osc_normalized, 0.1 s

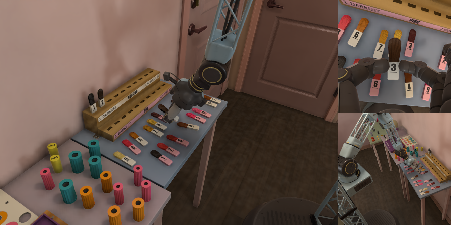R 701 -50 895, 48 -23 -85, -20 -97 15, 15, tips 0 -21 158, 30 98 176, 0 17 160, -30 103 172. Camera 582 703 1464, 13 -79 -60, -98 -19 5

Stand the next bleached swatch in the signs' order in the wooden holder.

[0.116, -0.009, 0.055, -0.023, -0.114, -0.006, 0.99, 0.000, 0.000, 0.000, 0.000, 0.000, 0.000, 0.000, 0.000, 0.000, 0.000, 0.000, 0.000]
